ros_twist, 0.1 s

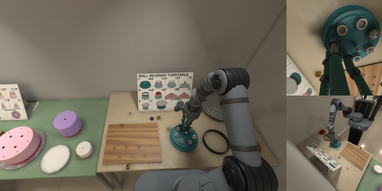R 481 -132 80, 0 0 -100, -87 -50 0, 31. Base. Camera 19 166 878, 68 -2 -73, -3 -100 0

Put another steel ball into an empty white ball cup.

twist: {linear: {x: 0.009, y: 0.030, z: 0.132}, angular: {x: 0.00, y: 0.00, z: 0.00}}
gripper: {position: 0.031}
cmd_vel: {linear: {x: 0.000, y: 0.000}, angular: {z: 0.00}}
